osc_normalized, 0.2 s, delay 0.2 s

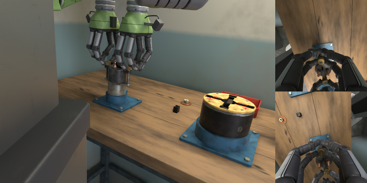R 426 -119 136, 0 0 -100, -77 64 1, 0, tips 18 -8 143, 18 4 141, -18 16 146, -18 -16 146. L 491 -16 135, 0 0 -100, 77 -64 0, 0, tips 18 7 143, 18 -5 141, -18 -15 146, -18 16 146. Camera -175 -173 274, 94 6 -34, 9 -99 7

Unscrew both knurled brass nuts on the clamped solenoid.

[0.043, -0.005, 0.002, 0.005, -0.013, 0.619, 0.94, 0.000, 0.028, -0.016, 0.000, -0.042, -0.018, 0.000, -0.037, -0.017, 0.000, 0.045, -0.017, -0.040, 0.003, 0.001, 0.001, -0.003, 0.621, 0.84, 0.000, 0.022, 0.006, 0.000, -0.032, 0.010, 0.000, -0.034, 0.012, 0.000, 0.034, 0.012]
